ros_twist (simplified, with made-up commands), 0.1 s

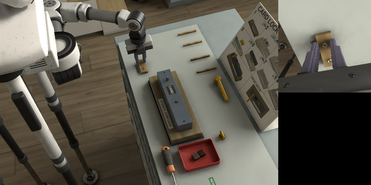R 541 196 891, -1 0 -100, 100 0 -1, 22. Base. Camera 374 -912 2013, 8 64 -77, 97 -24 -10

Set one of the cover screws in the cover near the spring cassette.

twist: {linear: {x: 0.000, y: 0.000, z: 0.000}, angular: {x: 0.00, y: 0.00, z: 0.00}}
gripper: {position: 0.022}
cmd_vel: {linear: {x: 0.000, y: 0.000}, angular: {z: 0.00}}
